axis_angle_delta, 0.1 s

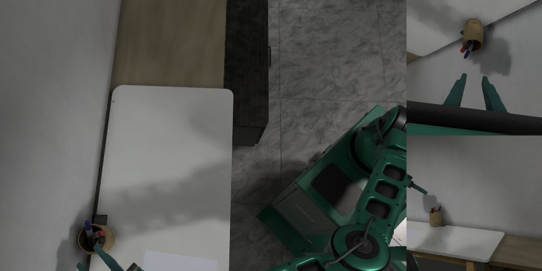R 554 750 249, 81 14 -57, -11 99 9, 39. Camera 397 538 1112, 23 -19 -96, -67 -74 -1

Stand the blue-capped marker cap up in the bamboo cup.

done
